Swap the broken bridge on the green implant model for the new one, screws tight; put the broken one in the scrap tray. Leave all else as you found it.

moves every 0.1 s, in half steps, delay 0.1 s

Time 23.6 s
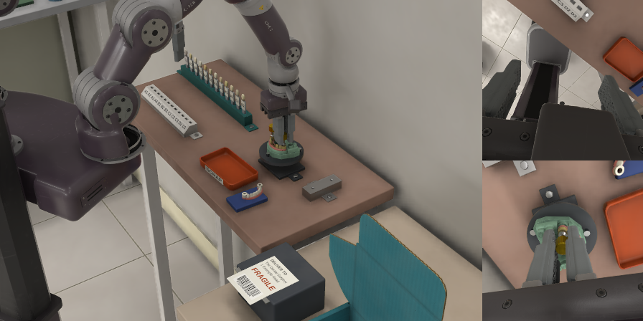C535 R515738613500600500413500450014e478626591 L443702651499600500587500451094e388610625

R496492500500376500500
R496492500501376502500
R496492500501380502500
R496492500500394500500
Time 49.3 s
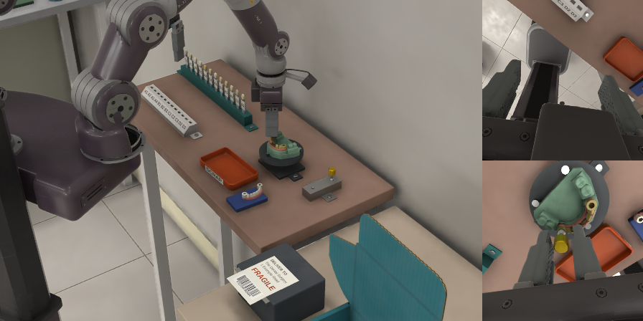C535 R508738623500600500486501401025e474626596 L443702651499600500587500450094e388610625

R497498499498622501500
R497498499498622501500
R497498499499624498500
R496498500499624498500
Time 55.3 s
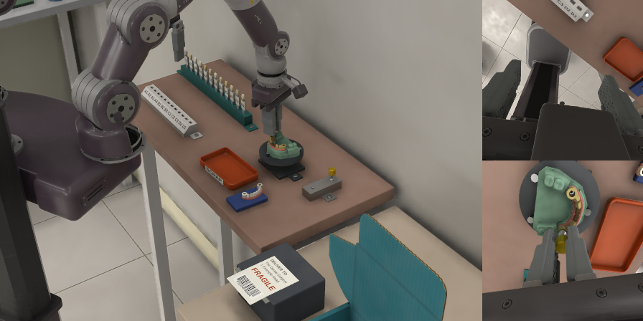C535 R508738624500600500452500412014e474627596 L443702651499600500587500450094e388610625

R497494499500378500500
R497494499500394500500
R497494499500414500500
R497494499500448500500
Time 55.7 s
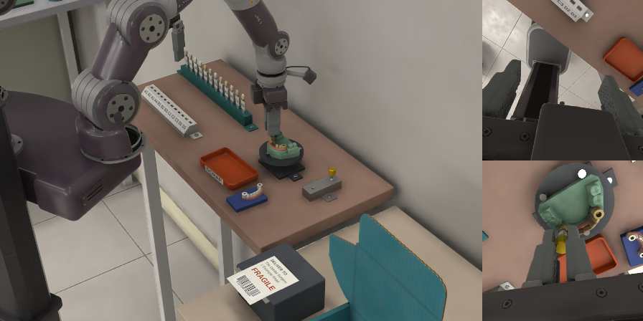C535 R508738623500600500531500405014e474627596 L443702651499600500587500450094e388610625

hold
hold
hold
R497494499500530500511
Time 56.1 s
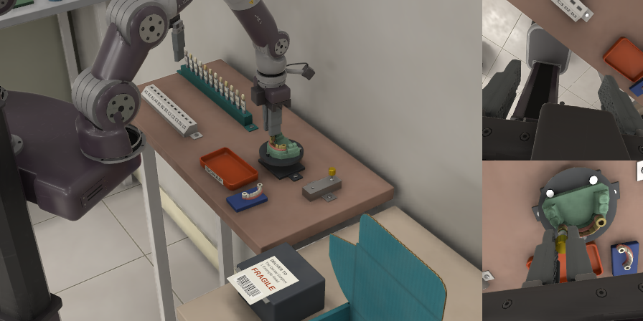C535 R508738623500600500545500411014e474627596 L443702651499600500587500451094e388610625

R497494499500564500500
R497494499500594500500
R496498498498612501500
R496500498498620501500
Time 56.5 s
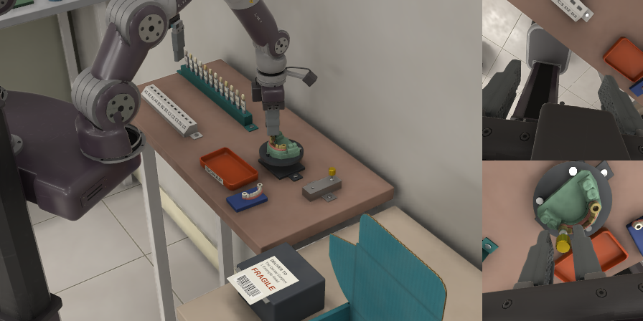C535 R508738624500600501497501400025e474626596 L443702651499600500587500451094e388610625

R496500498500624500500
R496498498499622498500
R496496498500620500500
R496498500500622500500
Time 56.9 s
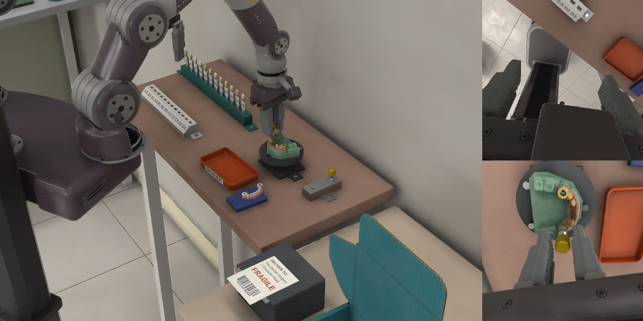C535 R508738623501600500421500439025e474626596 L443702651499600500587500451094e388610625

R497498499500622500500
R497498499498622501500
R497498499500622500500
R497498499500624500500
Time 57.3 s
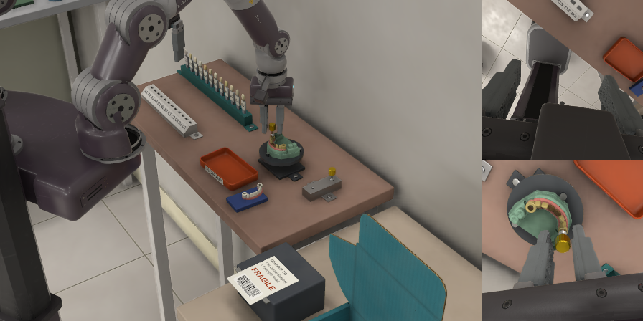C535 R508738623500600500402500522025e474627596 L443702651499600500587500451094e388610625

R496498498500624500500
R496498498500624500500e506498506 Le501502502
R497498499500622500500
R497498499500622500500
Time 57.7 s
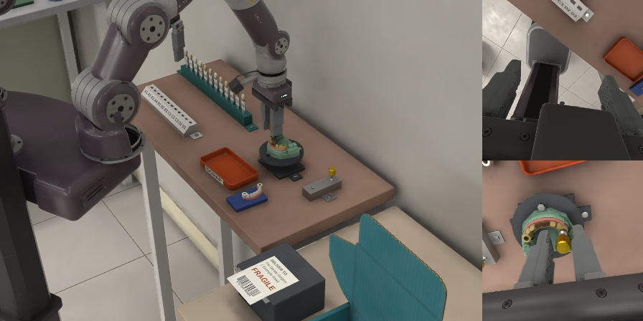C535 R508738623500600500455500589025e474626596 L443702651499600500587500451094e388611625

R497498499500624500500
R497498499499622498500
R497498499499622498500
R497498499500622500500
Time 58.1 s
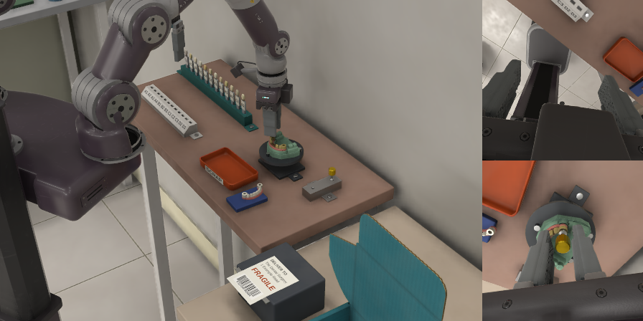C535 R508738623500600500540500592025e474626596 L443702651499600500587500451094e388611625

R497498499500622500500
R497498499500624500500
R497498499500622500500
R497498499499624498500
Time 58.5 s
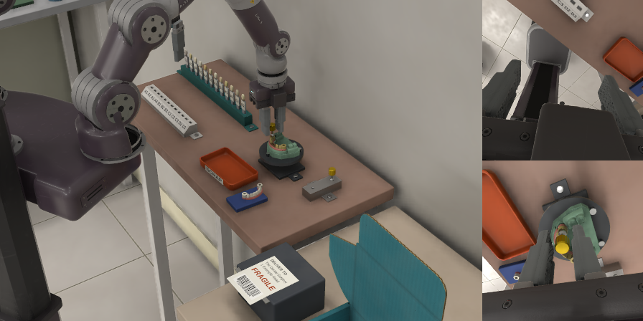C535 R508738623500600500596500527025e475626596 L443702651499600500587500451094e388611625

R496498498499618498500
R494498499499606498500
R494498499500588500500
R497498499500552500500
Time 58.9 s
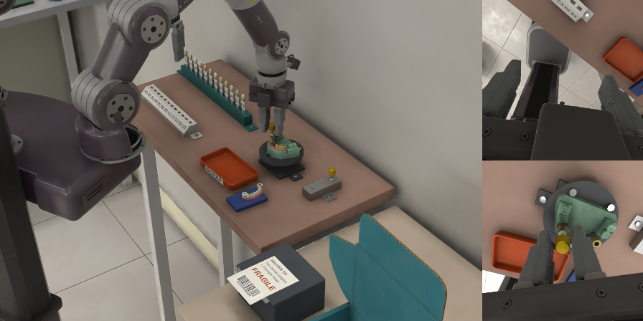C535 R508738623500600500586500449025e474626596 L443702651499600500587500451094e388611625

hold
hold
hold
R497498499502468499475
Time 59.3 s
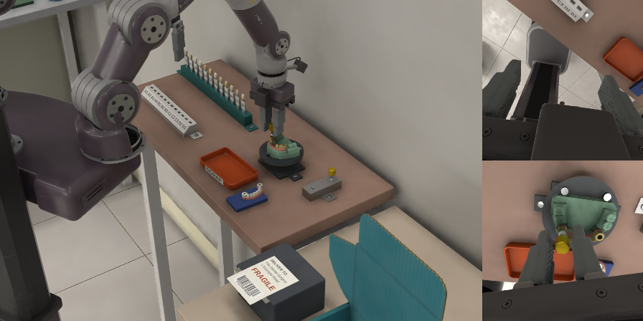C535 R508738623500600500578500437025e475627596 L443702651499600500587500451094e388611625

R497498499502434499500
R497496499500406500500
R497496499500388500500
R497496499500380500500
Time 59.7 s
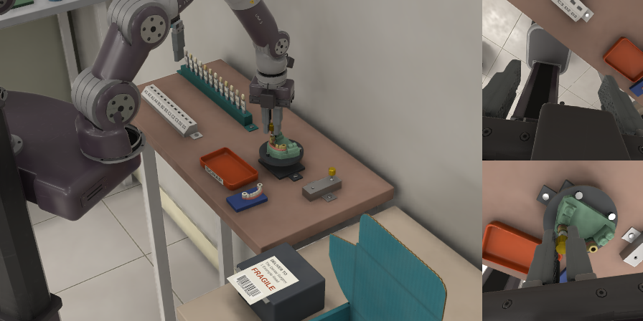C535 R508738624500600500599500483014e474627596 L443702651499600500587500451094e388611625

R497496499500378500500
R497496499500378500500
R497496499500378500500
R497496499501378502500
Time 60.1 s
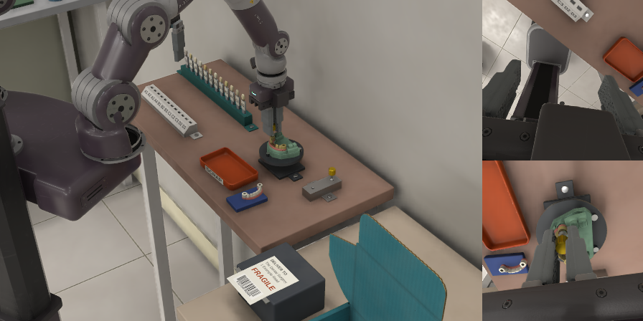C535 R508738624501600500576500565014e474627596 L443702651499600500587500451094e388611625

R497496499501378502500
R497496499500376500500
R496496498500378500500
R496496498500378500500
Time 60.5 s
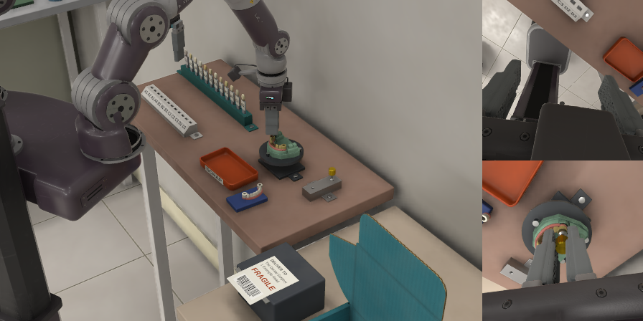C535 R508738624500600500499500600014e474626596 L443702651499600500587500451094e388611625

R497498499500378500500
R497498499500378500500
R497498499500376500500
R496496498500378500500
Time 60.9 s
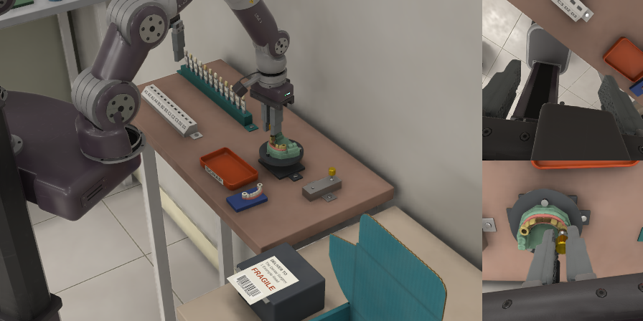C535 R508738624500600500422500563014e474626596 L443702651499600500587500451094e388611625

R496498498500378500500
R496498498500378500500
R497498499500378500500
R497496499500378500500
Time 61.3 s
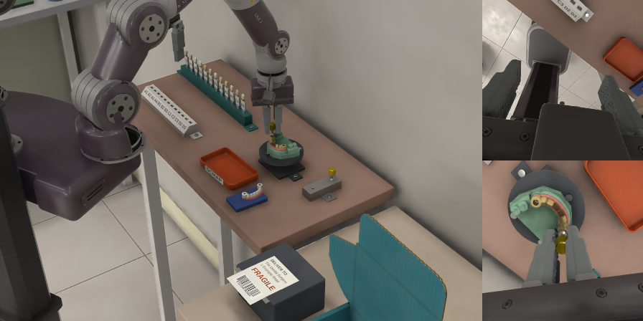C535 R508738623500600500402500481014e474626596 L443702651499600500587500451094e388611625

R497496499500376500500
R497496499500378500500
R497498499500378500500
R497498499502378499500
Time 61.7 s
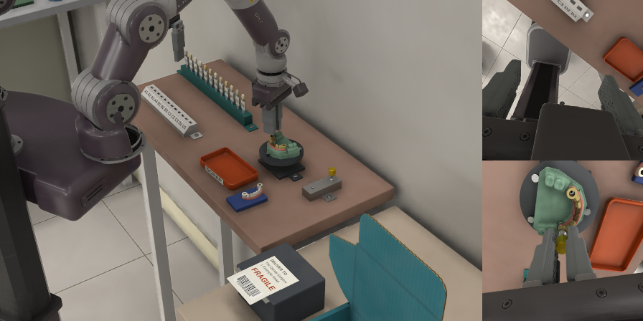C535 R508738623500600500463500407014e474626596 L443702651499600500587500451094e388611625

R496498498503380501500
R496496498500394500500
R497496499500412500500
R497496499500450500500
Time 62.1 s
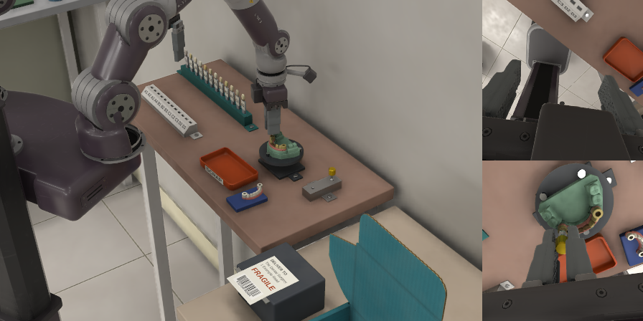C535 R508737623500600500531500405014e474626595 L443702651499600500587500451094e388611625

R497498499500482500500
hold
hold
R497484499
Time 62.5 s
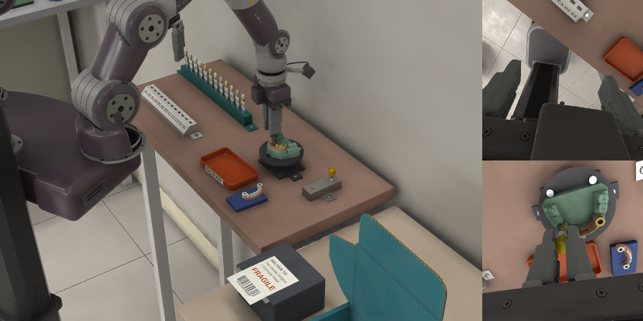C535 R508737623500600500545500411014e474626596 L443702651499600500587500451094e388611625

R498470497
R503458486500506500500
R515458471500514500500
R534470445500528500500
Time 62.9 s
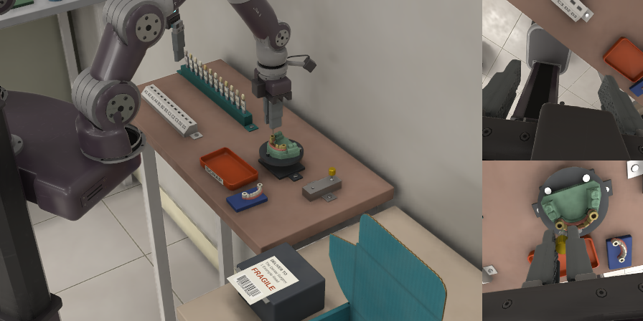C535 R509731622500600500542500409014e472623594 L443702651499600500587500451094e388611625

R549488424500540500500
R556508412500546500500
R556524412499546498500
R552542417499546498500
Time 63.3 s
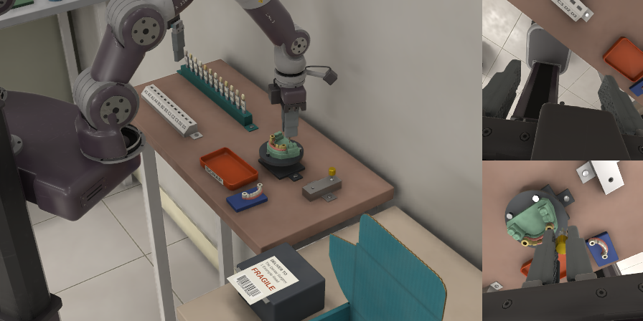C535 R519731606500600501515501401014e476622585 L443702651499600500587500451094e388611625

R544552427497546499500
R534556442497544499500
R524552459499538498500
R513540475499526498500e532526494 Le503502501
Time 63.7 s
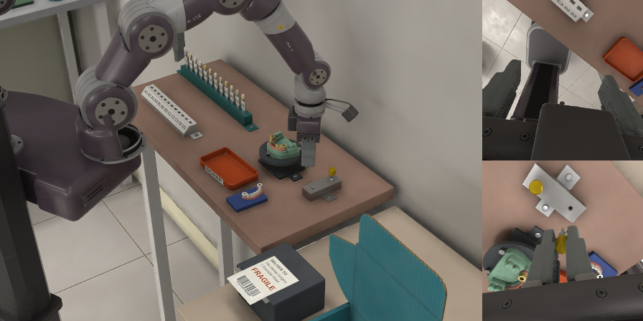C535 R529743592499600500481500402014e487631578 L443702651499600500587500451094e388611625

R506524487
R501510494499502498500
R498502497
hold
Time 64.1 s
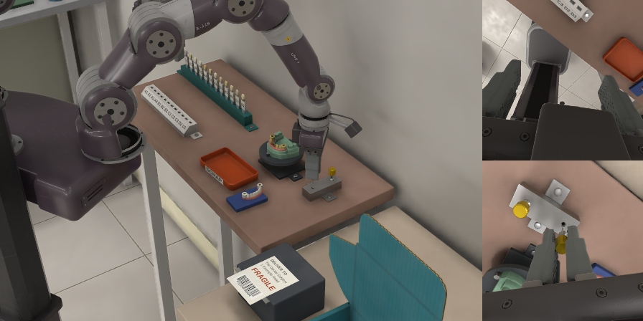C535 R530746590500600500476500403014e490633577 L443702651499600500587500451094e388610625

hold
R497508499
R497518499
R497524499
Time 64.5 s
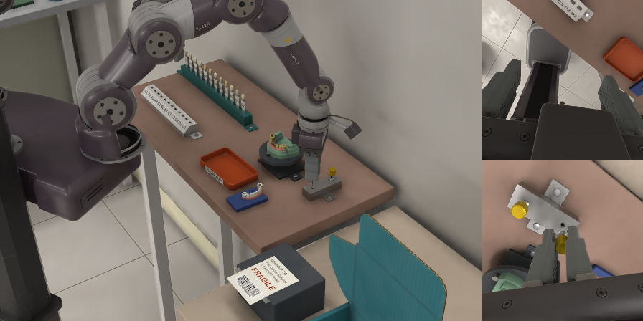C535 R530748590500600500476500403014e490634577 L443702651499600500587500451094e388611625

R497522499
R497518499
R497510499
hold
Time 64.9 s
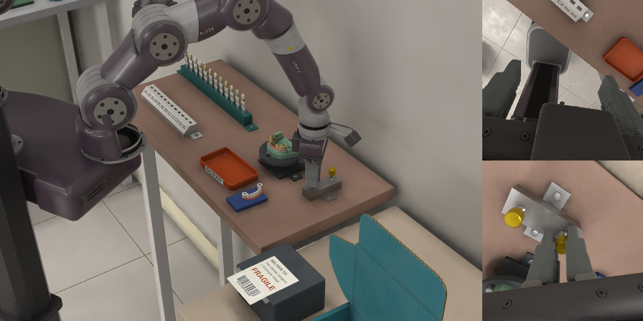C535 R530752590500600500476500403014e492637578 L443702651499600500587500451094e388611625

hold
hold
R497498499500500500511
hold
hold
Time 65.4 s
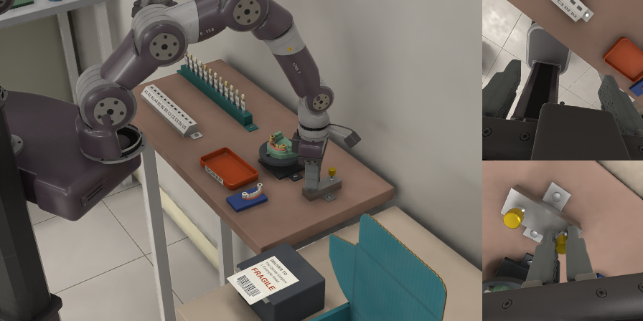C535 R530752590500600500476500403019e493638578 L443702651499600500587500451094e388611625

hold
R497490499500512500500
R497476499500530500500
R494460502500554500540
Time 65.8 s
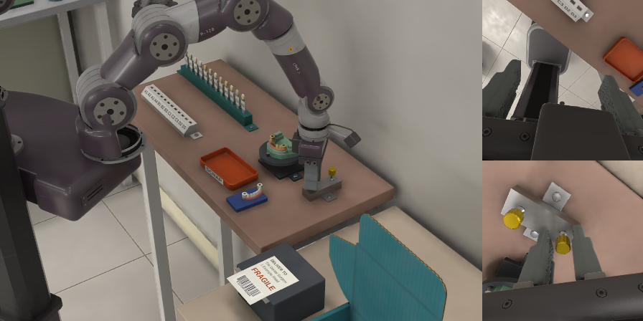C535 R530752590500600500473500404025e492637578 L443702651499600500587500451094e388611625

R490446506499580498540
R485444517500596500523
R476450529500600500500
R468460539500602500500
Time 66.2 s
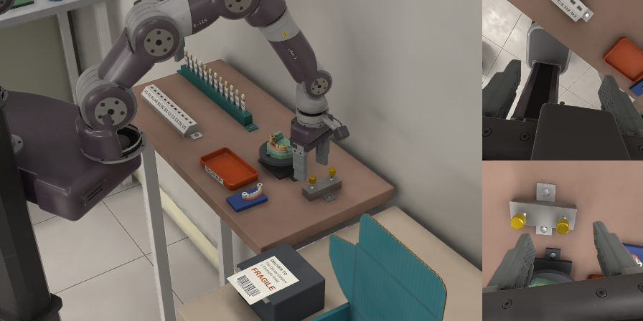C535 R529743592501600500429500430069e488630578 L443702651499600500587500451094e388611625

R462470545500602500500
R459480547500602500500
R457486548501602502500
R458494550501602502500
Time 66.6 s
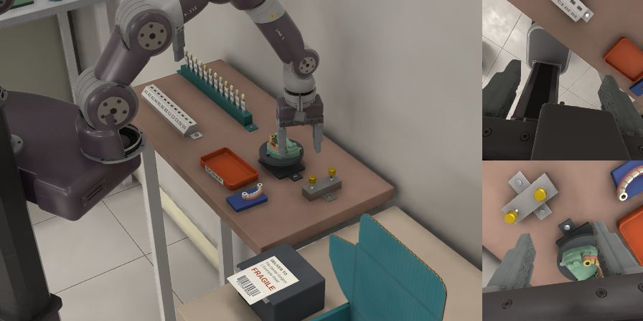C535 R522736601501600500400501496069e481625583 L443702651499600500587500451094e388611625

R458500550500602500500
R460504549500598500500
R462508545501590502500
R468512535501566502500
